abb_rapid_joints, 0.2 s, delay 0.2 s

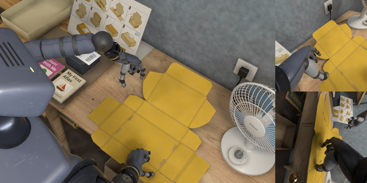R joints 7 41 -71 121 -33 -60 20, 368 -115 13, 58 -36 -73, 56 83 3, 46, tips 10 5 124, 15 88 124, 6 44 75, -10 40 66, -21 39 60. L joints 50 39 -57 96 58 -65 38, 558 117 146, -22 -26 -94, -95 27 15, 46, tips 16 -6 123, 15 -89 124, 6 -44 74, -10 -40 66, -21 -39 60. Torso joints 734. Base. Camera -30 -393 1116, 46 38 -80, 64 -77 1
T_ROB_R: MoveAbsJ [7.5,41.3,-70.9,120.8,-33.5,-59.9,20.2], vmax, fine, tool0;
T_ROB_R: g_MoveTo 45.6;
T_ROB_R: Set_thumb [10.3,5.3,123.7];
T_ROB_R: Set_index [15.0,88.2,124.0];
T_ROB_R: Set_middle [6.1,43.6,74.7];
T_ROB_R: Set_ring [-9.7,39.8,66.3];
T_ROB_R: Set_little [-20.9,38.8,59.9];
T_ROB_L: MoveAbsJ [49.6,39.0,-56.9,96.2,58.3,-64.8,37.9], vmax, fine, tool0;
T_ROB_L: g_MoveTo 45.7;
T_ROB_L: Set_thumb [15.7,-5.6,123.5];
T_ROB_L: Set_index [15.2,-89.1,124.2];
T_ROB_L: Set_middle [6.4,-43.5,74.4];
T_ROB_L: Set_ring [-9.6,-40.1,65.8];
T_ROB_L: Set_little [-21.4,-38.9,59.5];
Set_torso [734.1];
Set_base [0.0,0.0,0.0];

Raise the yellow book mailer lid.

T_ROB_R: MoveAbsJ [8.0,40.9,-71.3,119.5,-31.5,-59.8,19.2], vmax, fine, tool0;
T_ROB_R: g_MoveTo 47.6;
T_ROB_R: Set_thumb [12.0,5.6,124.0];
T_ROB_R: Set_index [22.0,92.3,125.0];
T_ROB_R: Set_middle [6.1,43.5,75.0];
T_ROB_R: Set_ring [-9.8,39.9,65.6];
T_ROB_R: Set_little [-20.6,38.8,59.9];
T_ROB_L: MoveAbsJ [43.0,39.0,-50.3,84.6,72.5,-51.6,28.1], vmax, fine, tool0;
T_ROB_L: g_MoveTo 46.6;
T_ROB_L: Set_thumb [15.0,-4.3,122.8];
T_ROB_L: Set_index [15.5,-89.4,123.6];
T_ROB_L: Set_middle [6.5,-43.5,74.4];
T_ROB_L: Set_ring [-9.7,-40.1,65.9];
T_ROB_L: Set_little [-21.1,-38.8,60.0];
